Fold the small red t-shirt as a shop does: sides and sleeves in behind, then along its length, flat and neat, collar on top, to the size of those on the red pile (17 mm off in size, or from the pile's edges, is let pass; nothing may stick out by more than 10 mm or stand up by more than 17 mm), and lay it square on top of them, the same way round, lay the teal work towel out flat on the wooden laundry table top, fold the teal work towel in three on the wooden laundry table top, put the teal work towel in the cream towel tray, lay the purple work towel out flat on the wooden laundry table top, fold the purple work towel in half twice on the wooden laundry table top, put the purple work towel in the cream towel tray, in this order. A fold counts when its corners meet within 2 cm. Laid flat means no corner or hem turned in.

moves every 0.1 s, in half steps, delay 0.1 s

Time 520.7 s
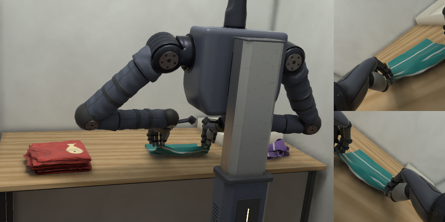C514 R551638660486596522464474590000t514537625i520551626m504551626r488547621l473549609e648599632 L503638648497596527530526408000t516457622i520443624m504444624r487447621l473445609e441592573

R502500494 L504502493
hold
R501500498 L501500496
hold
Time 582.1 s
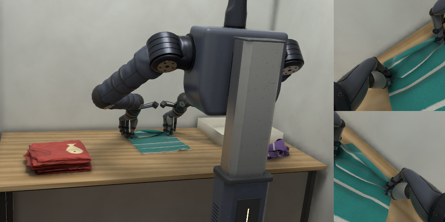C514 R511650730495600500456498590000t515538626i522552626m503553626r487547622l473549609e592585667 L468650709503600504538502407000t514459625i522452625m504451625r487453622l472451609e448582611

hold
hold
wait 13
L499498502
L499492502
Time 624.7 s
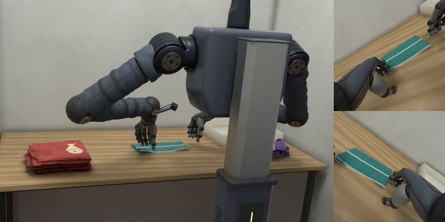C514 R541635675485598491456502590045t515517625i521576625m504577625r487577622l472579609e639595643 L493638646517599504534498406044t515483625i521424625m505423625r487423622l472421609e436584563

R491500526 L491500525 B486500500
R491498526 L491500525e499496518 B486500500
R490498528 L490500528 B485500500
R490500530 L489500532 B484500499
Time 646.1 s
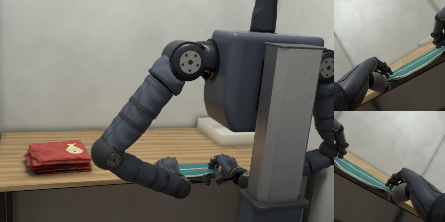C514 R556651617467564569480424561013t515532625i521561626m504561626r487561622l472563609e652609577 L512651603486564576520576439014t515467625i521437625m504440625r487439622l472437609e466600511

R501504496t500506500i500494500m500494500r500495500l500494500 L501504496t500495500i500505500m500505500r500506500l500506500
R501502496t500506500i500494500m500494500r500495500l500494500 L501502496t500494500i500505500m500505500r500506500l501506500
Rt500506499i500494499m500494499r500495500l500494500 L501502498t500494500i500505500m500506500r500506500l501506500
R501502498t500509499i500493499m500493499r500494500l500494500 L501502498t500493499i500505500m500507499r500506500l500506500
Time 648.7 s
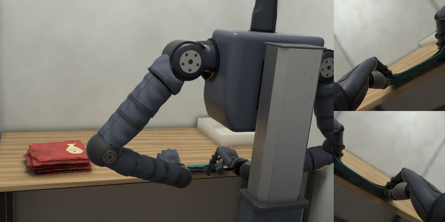C514 R556642618468568566478427565000t515538626i522552626m504552627r488547621l472549610e654607578 L512642604487568573521573435000t515460625i521445627m504446627r488452621l472451609e463597510

R490456528492500498500 L490454528492500498500
R489458532492500498500 L492458531492500498500
R488462536492502498500 L489464534492500498500e484492522
R487468540494500498500e490496528 L487468540492500498500e484492529
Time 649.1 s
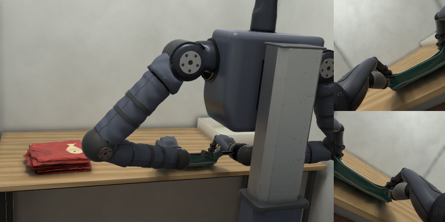C514 R553632625469573561477432570000t515538626i522552626m504552626r488547621l472549610e655606582 L510632611489573568522568431000t515460625i521445627m504446627r488452621l472451609e458594513

R487470542494500498500e489494532 L487470542492500498500
R488470542492500498500e490496530 L487470542494500498500
R490466539492500498500e488496528 L490466539494500498500
R490464537494500498500e488494528 L490464537493500496500
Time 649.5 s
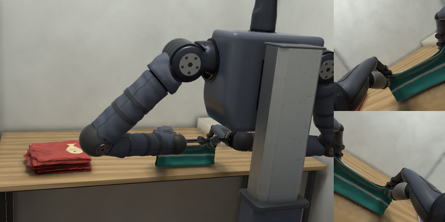C514 R551626634470576557476436573000t515538626i522553626m504553627r488547621l472549610e652605589 L507626620490576564523564427000t515460625i521445627m504446627r488452621l472451609e456593519

R494462536494500498500e490492530 L494460536493500496500
R497460534492500498500 L497460534494500498500
R499458533493500496500 L499458533494500498500
R502458532495500496500 L500458531492500498500
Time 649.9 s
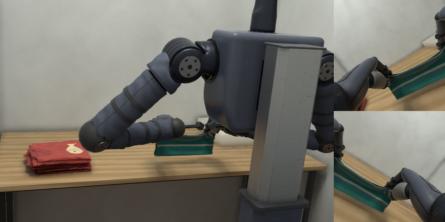C514 R550618640471579554475440576000t515538626i522553626m504553627r488547621l472549610e651604594 L506619626491579560525560424000t515460625i521445627m504446626r488452621l472451609e455592524

R502458530494500498500 L502456530492500498500
R502456530494500498500 L502456530494500498500
R503456528494500498500 L503458526494500498500
R504462524494500498500e494482531 L504462524494500498500e498492539
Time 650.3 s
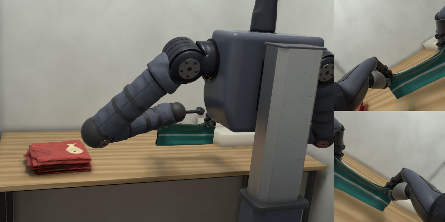C514 R550609647473582550474444578000t515538626i522552626m504553627r488547621l472549610e650602600 L507609633493582556525556421000t515460625i521445627m504446626r488452621l472451609e455592532

R503466519494500498500 L503466519496500499500
R504472516 L503472513496500499500
R504482509498500499500 L502482509
R501490504 L503488505
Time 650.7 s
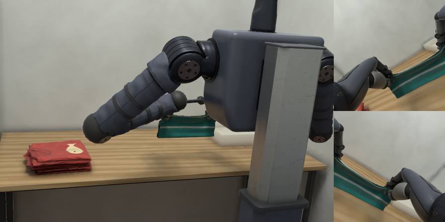C514 R551603651474584547474447580000t515538626i522552626m504553627r488547621l472549610e649598606 L507603636493584553526553419000t515460625i521445627m504446626r488452621l472451609e455591540

R499494502 L501494502
hold
hold
hold
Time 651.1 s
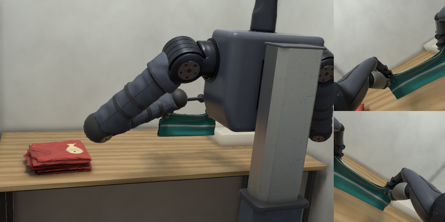C514 R551602651474584547474447580000t515538626i522552626m504553627r488547621l472549610e648598606 L507602637493584553526553419000t515460625i521445627m504446626r488452621l472451609e455591541

B502500497
B507500485
B516500468
R503502505 L503502505 B524499451
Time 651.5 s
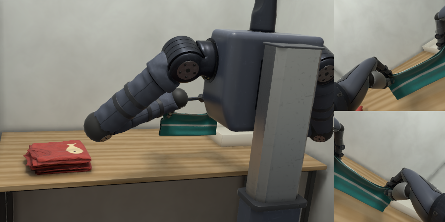C514 R554601653475584548476446581000t515538626i522552626m504553627r488547621l472549610e649598606 L510601640495584554524553419000t515460625i521445627m504446626r488452621l472451609e455591544

B530498440
R505502505 B533498434
B533498435
R501498496500502500500 B531498440
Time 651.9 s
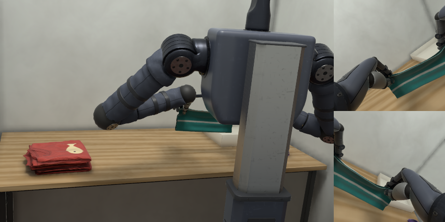C514 R577602669485584552493447584000t515538626i522553626m504553627r488547621l472549610e661598603 L531602666506584553507553415000t515460625i521445627m504447626r488452621l472451609e458591584

L501498498 B526499449
R499500498500500500500 B519499464
L499498498 B510500480
B507500493
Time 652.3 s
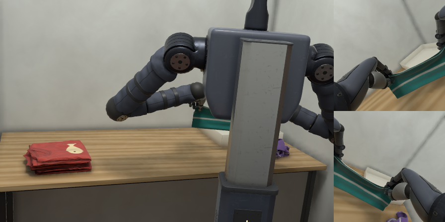C514 R591602676492584553503447585000t515538626i522552626m504553627r488547621l472549610e667598600 L545602678512585552497553415000t515460625i521445627m504447626r488452621l472451609e463591606

R495496495 L494496492 B515500494
B530499487
B544499479
R506508516 L506508516 B554499476
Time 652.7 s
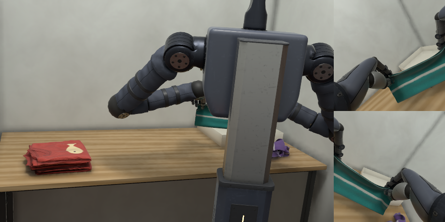C514 R594601682494584554506446584000t516539626i522553626m504552626r488547621l472549610e668598605 L548601685514584553494554416000t515460625i521445627m504447626r488452621l472451609e464591614

B558499474
B557498473
B552499475
B542499482
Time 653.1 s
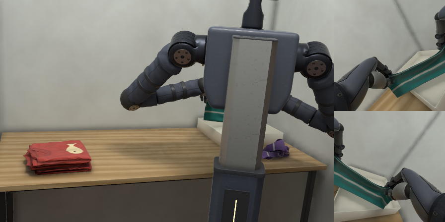C514 R608602708498584554513447584000t516539626i522553626m504552626r488547621l472549610e674598624 L563602715518584551487553416000t515460625i521445627m504447626r488452621l472451609e473591653

B529499487
R497498495 L497498495 B514500493
hold
hold
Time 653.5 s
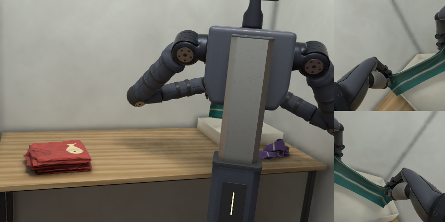C514 R612602715499584554515447584000t516539626i522553626m504552626r488547621l472549610e676598630 L567602724519584550485553416000t515460625i521445627m504447626r488452621l472451609e475591663

hold
hold
hold
hold
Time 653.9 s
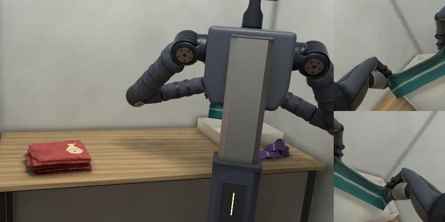C514 R612602715499584554515447583000t516539626i522553626m504552626r488547621l472549610e676598630 L567602723519584550485553417000t515460625i521445627m504447626r488452621l472451609e475591663

hold
hold
hold
hold
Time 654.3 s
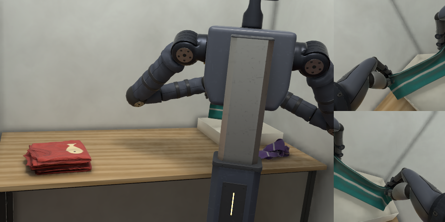C514 R612602715499584554515447583000t516539626i522553626m504552626r488547621l472549610e676598629 L567602723519584550485553417000t515460625i521445627m504447626r488452621l472451609e475591663

hold
hold
hold
hold
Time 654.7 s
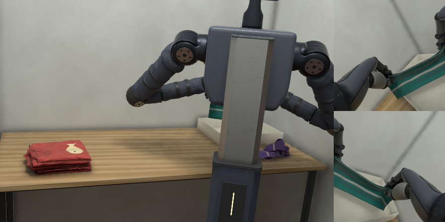C514 R612602715499584554515447583000t516539626i522553626m504552626r488547621l472549610e676598629 L567602723519584550485553417000t515460625i521445627m504447626r488452621l472451609e475591663

hold
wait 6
R499500502 L499500502
R498500506500498500500 L497500503500498500500
R496500514 L494500509
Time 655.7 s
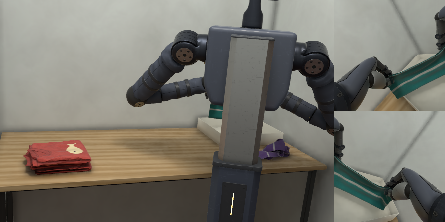C514 R612602715499584554515447583000t516539626i522553626m504552626r488547621l472549610e676598630 L566602723519584550485553417000t515460625i521445627m504447626r488452621l472451609e475591663

R495500519500496500500 L492500512500496500500
R493500525498494499500 L491500518498494499500
R492500531498494499500 L490498522498492499500
R490498539499492502500 L488498528498492499500
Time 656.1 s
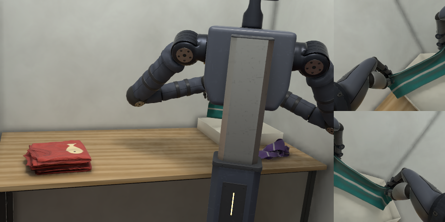C514 R610602721497585553512448584000t516539626i522553626m504551626r488547621l472549610e675597633 L565602727517585550489552416000t515460625i521445627m504447626r488452621l472451609e476591664

R490500543499490502500 L487500532498490499500
R491500547498490499500 L487500534498490501500
R491500547498490499500e499482535 L489502534498490501500
R491498549498490501500 L491500535498488499500
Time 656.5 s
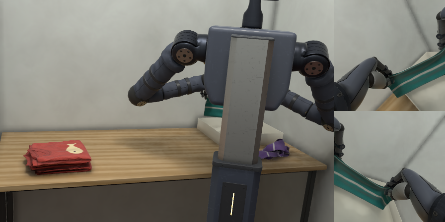C514 R608602731493585552505449586000t516539626i522553626m504551626r488547621l472549610e675595640 L562602734513586550495551414000t515460625i521445627m504447626r488452621l472451609e478590666

R491500549498490501500 L490502537498488499500
R491502549498490499500 L490504537498488501500e514496516
R493504548498490499500 L491504535498488501500e514496518
R495504548498488501500 L494504536498488499500
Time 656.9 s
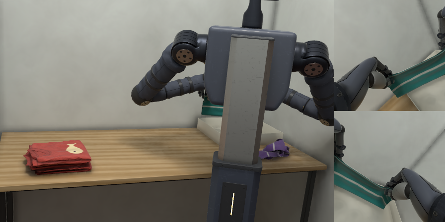C514 R606603741489586549499450587000t516539626i522553626m504551626r488547621l472549610e673591647 L560603742509587549503549413000t515460625i521445627m504447626r488452621l472451609e481590669

R495504548498488501500 L496506536496488499500
R497504549498490499500 L501504535496488499500
R499506549496490499500 L505506536498490499500
R503506549496490499500 L509508536498490499500
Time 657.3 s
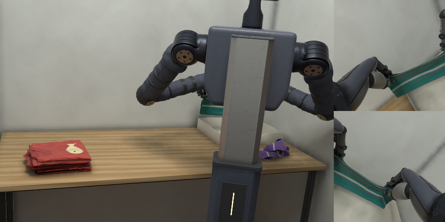C514 R605604751486587547493452588000t516539626i522553626m504551626r488547621l472549610e672588651 L559604749506588548510547412000t515460625i521445627m504447626r488452621l472451609e485591672

R505506549498490499500 L511508536496488501500
R508508548498490501500e498470529 L516510533496488501500
R510508548498488501500 L519510530498490499500
R512510547498488499500 L519512528498490499500
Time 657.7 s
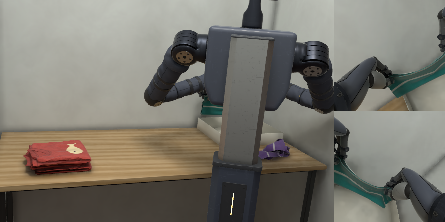C514 R606605761482589543486455588000t516539625i522553626m504551626r488547621l472549610e671583658 L562606756502589546517545412000t515460625i521445627m504447626r488452621l472451609e493592676

R512510547498490499500 L521514529498490499500
R517512546496490499500 L522514527498490499500
R519514545496490499500 L522516525496490499500e539496517
R521516543498492499500 L523520523496492499500e535496516
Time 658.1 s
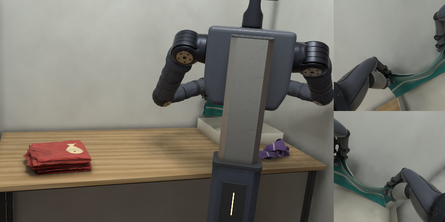C514 R610609773479590539477457588000t516539625i522553626m504551626r488547621l472549610e670573666 L567610763498590543525542413000t515460625i521445627m504447626r488452621l472451609e505592680

R521520539498492499500 L523522521498494499500
R522526535496492499500 L521526516498496499500
R521528530498494499500 L515526512498496499500
R517528521 L508526508
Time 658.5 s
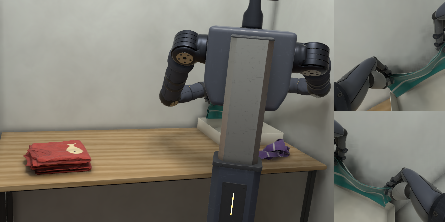C514 R614614780478591536472459587000t516539625i522553626m504551626r488547621l472549610e666567672 L571616767497591541528541413000t515460625i521445627m504447626r488452621l472451609e511592682

R509528511 L503524505
R503526503 L499520502
R499522502 L500516500
R500516500 L500512500
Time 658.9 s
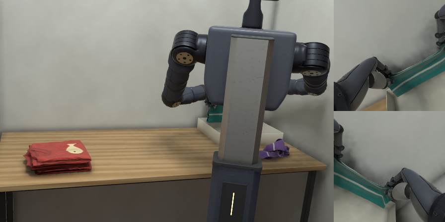C514 R615620782477591536472459587000t516539625i522553626m504551626r488547621l472549610e664567673 L572620768497591542528541413000t515460625i521445627m504447626r488452621l472451609e513593681

R500510500 L500508500
R500504500
R500500500
hold
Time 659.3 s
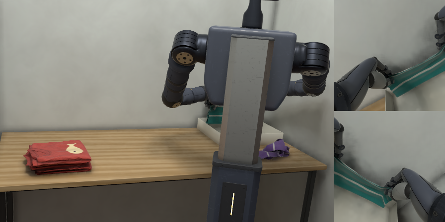C514 R615621782478591536472459587000t516539625i522553626m504551626r488547621l472549610e663568673 L572621768497591542528541413000t515460625i521445627m504447626r488452621l472451609e513594681

hold
hold
hold
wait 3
R500504500 L500504500
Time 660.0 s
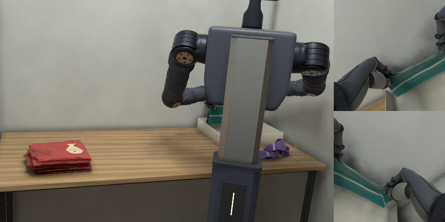C514 R615621782478591536472459587000t516539625i522553626m504551626r488547621l472549610e663568673 L572621768497591542528541413000t515460625i521445627m504447626r488452621l472451609e513594681

R500508500 L501508498
R501514498 L501514496
R501518496 L501518496
R502522492 L502522494
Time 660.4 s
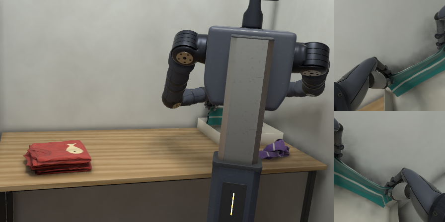C514 R616623782478591536472459587000t516539625i522553626m504551626r488547621l472549610e662568673 L572623767497591541528541413000t515460625i521445627m504447626r488452621l472451609e513594680

R503524488 L503524490
R505526483 L507524483502500499500
R506524479502498501500 L508524477e497508489
R509522475 L507522475504500501500
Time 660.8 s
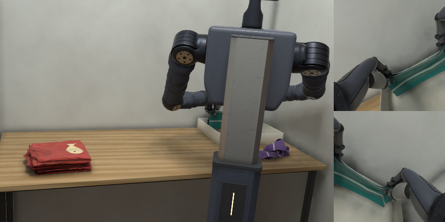C514 R616629779477591536472459587000t516539625i522553626m504551626r488547621l472549610e663571671 L573629765497591542528541413000t515460625i521445627m504447626r488452621l472451609e513596678

R509520475502500501500 L506520477
R509518475 L509520475
R509520475502500501500 L509518474502500501500
R507520475504500501500 L509518475
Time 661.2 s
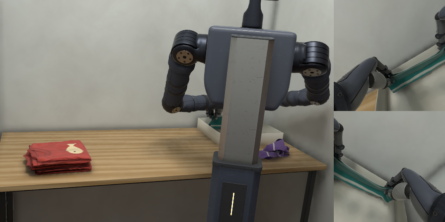C514 R618634773477590537472457586000t516539625i522553626m504551626r488547621l472549610e667577665 L575633759497590544528543414000t515460625i521445627m504447626r488452621l472451609e513599674

R507520475 L507520475502500501500
R507522475 L506522477
R506522477501500502500 L506522477502500501500
R508524477 L506524477
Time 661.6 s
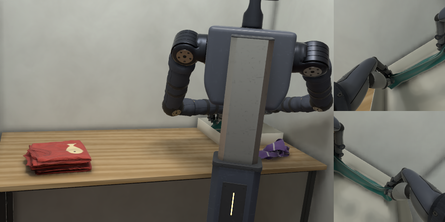C514 R620638768476589539472455585000t516539625i522553626m504551626r488547621l472549610e669582660 L576638754496589545528544415000t515460625i521445627m504447626r488452621l472451609e514601671

R508526479502500501500 L508524479501500502500
R505524481 L507526481
R505524483 L505526483
R504522486 L504522486
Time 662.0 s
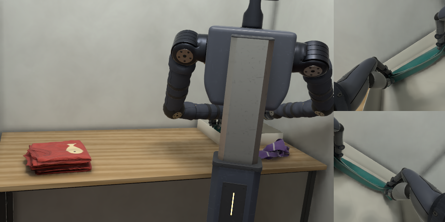C514 R621643764476589540472455585000t516539625i522553626m504551626r488547621l472549610e670586656 L578644750495589546527545415000t515460625i521445627m504447626r488452621l472451609e515603668

R503518490 L503518490
R502512492 L502512492
R504508495 L501508496
R501504498 L501504498
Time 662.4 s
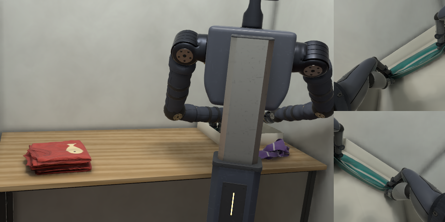C514 R622646762476589540472455585000t516539625i522553626m504551626r488547621l472549610e670587655 L578646748495589546527545415000t515460625i521445627m504447626r488452621l472451609e516604667

R500502500
hold
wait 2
R501500498496500499500 L500500500497500497500
R501500496492500498500t500513495i499495497m500500498r499505501l499504501 L501500498493500496500t501488495i500506497m500502498r500496501l499495501e496496507
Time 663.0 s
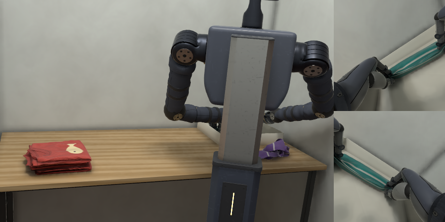C514 R622647762476589539472455585000t516539625i522553626m504551626r488547621l472549610e670586655 L578647748496589546528545415000t515460625i521445627m504447626r488452621l472451609e516604667

R501500496488500497500t499497499i500511501m500512500r499515502l497514501 L501500496490500497500t501504498i501493499m500490499r499485501l497486501
R504498495487500494500t499483500i499518500m500517500r499526502l499523500 L501498496488500497500t500518499i500484499m500485499r499476501l499477500
R504496495485500494500t499478500i499519500m500520500r500520500l501518500 L502496494485500496500t500521499i500481499m500481499r500481500l501481500
R502496494485500496500t500483500i500513499r501511499l502512499 L502496494483500495500t500517500m500487500r501490499l502488499
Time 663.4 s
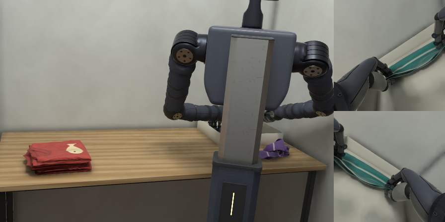C514 R623647761479593532471463588019t515531625i521566627m504564626r487567623l470567610e671584657 L579647747498592539529537412020t515470624i521435626m504435625r487434622l470433610e515603668

R500496494483500495500r501505499l502507499 L502496494483500493500t500507500i500494500r501494499l502493499
R502498494481500493500i500501499 L502498494481500493500
R502498494483500493500e501476519 L502500494481500495500
R502500494483500495500 L502500492483500495500l500499500
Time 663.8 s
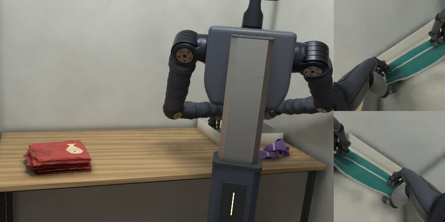C514 R623646759483597519470476592040t515519625i521574626m504575625r488575622l472576609e672580660 L579647745503597526530524408041t515481624i521425625m504425625r488425621l473424609e515603669

R502502492483500495500 L502502492483500493500
R500504492483500493500 L502504492483500493500
R502504494483500493500 L502502494485500496500
R502502494485500496500 L504502495486500496500
